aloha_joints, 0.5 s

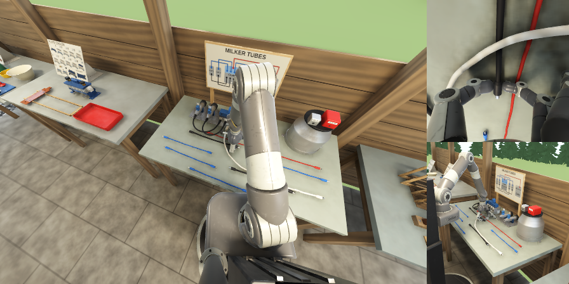R joints -12 48 -6 110 -11 29 23, 554 25 4, -1 -11 -99, 94 -34 2, 15, tips 0 -20 158, 30 124 157, 0 18 160, -30 124 157. Torso joints 826. Base. Head 2 56. Camera 11 159 863, 56 2 -83, 3 -100 0
[-0.206, 0.830, -0.113, 1.914, -0.185, 0.498, 0.403, 0.10, 0.000, -0.020, 0.158, 0.030, 0.124, 0.157, 0.000, 0.018, 0.160, -0.030, 0.124, 0.157, 0.826, 0.000, 0.000, 0.000, 0.035, 0.978]

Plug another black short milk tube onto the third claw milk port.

[-0.206, 0.816, -0.114, 1.920, -0.188, 0.512, 0.398, 0.00, 0.000, -0.003, 0.147, 0.030, 0.112, 0.167, 0.000, -0.011, 0.142, -0.030, 0.109, 0.169, 0.826, 0.000, 0.000, 0.000, 0.035, 0.976]
